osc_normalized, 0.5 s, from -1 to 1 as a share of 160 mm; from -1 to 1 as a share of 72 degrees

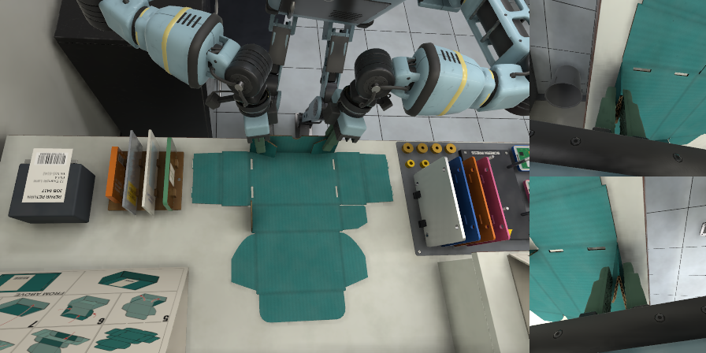R 497 -149 39, 23 21 -95, -95 -16 -26, 16. L 474 11 40, 28 -15 -95, 96 13 26, 7. Base. Camera 815 -180 724, -33 7 -94, -9 99 10

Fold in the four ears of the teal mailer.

[-0.024, 0.033, -0.005, -0.002, -0.001, 0.005, 0.99, 0.000, 0.000, 0.000, 0.000, 0.000, 0.000, 0.91, 0.000, 0.000, 0.000]
